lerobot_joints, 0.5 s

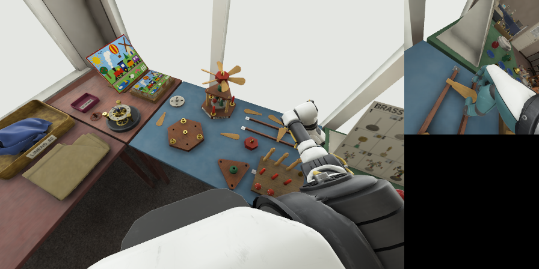R joints 11 42 57 10 -93 118, 267 -670 41, 0 0 -100, -73 -68 0, 26, tips 16 18 107, 17 75 108, 6 43 74, -10 40 66, -21 39 60. Torso joints 442. Base. Camera 58 -29 732, 52 -18 -83, -32 -95 0
{"j1.pos": 10.7, "j2.pos": 42.4, "j3.pos": 57.1, "j4.pos": 9.7, "j5.pos": -92.8, "j6.pos": 118.4, "grip.pos": 27, "thumb_x.pos": 16.3, "thumb_y.pos": 18.4, "thumb_z.pos": 106.8, "index_x.pos": 16.8, "index_y.pos": 75.2, "index_z.pos": 108.0, "middle_x.pos": 6.2, "middle_y.pos": 43.3, "middle_z.pos": 73.9, "ring_x.pos": -9.8, "ring_y.pos": 40.2, "ring_z.pos": 65.9, "little_x.pos": -21.3, "little_y.pos": 38.9, "little_z.pos": 59.6, "t1.pos": 441.9, "forward.pos": 0.0, "left.pos": 0.0, "turn_left.pos": 0.0}

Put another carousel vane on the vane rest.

{"j1.pos": 9.1, "j2.pos": 49.0, "j3.pos": 69.6, "j4.pos": 16.3, "j5.pos": -105.1, "j6.pos": 119.2, "grip.pos": 25, "thumb_x.pos": 16.3, "thumb_y.pos": 19.4, "thumb_z.pos": 106.8, "index_x.pos": 16.8, "index_y.pos": 74.2, "index_z.pos": 108.0, "middle_x.pos": 6.2, "middle_y.pos": 43.3, "middle_z.pos": 74.9, "ring_x.pos": -9.8, "ring_y.pos": 40.2, "ring_z.pos": 66.9, "little_x.pos": -20.3, "little_y.pos": 38.8, "little_z.pos": 59.6, "t1.pos": 441.9, "forward.pos": 0.0, "left.pos": -0.1, "turn_left.pos": 0.0}
